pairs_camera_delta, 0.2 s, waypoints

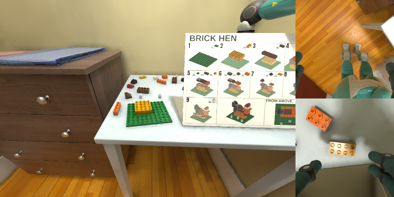R 388 -113 484, 0 85 52, 99 6 -9, 74, tips 0 -46 146, 12 45 147, -12 46 146. L -264 -105 -85, 0 85 53, 70 -38 61, 126, tips 0 75 145, 12 -74 147, -12 -74 147. Base. Head -46 32. Camera 256, 0 -85 -53

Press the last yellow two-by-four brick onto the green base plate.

R: position x=-5 y=+25 z=+19 rotation rx=+0.0 ry=+6.4 rz=+4.0 grip=+1 thumb thumb_x=+0 thumb_y=+0 thumb_z=+0 index index_x=+0 index_y=+0 index_z=+0 middle middle_x=+0 middle_y=-1 middle_z=+1 | L: position x=+0 y=+0 z=+0 | base forward=+0 left=+0 turn_left=+0.0 | head pan=+0.1 tilt=+0.0
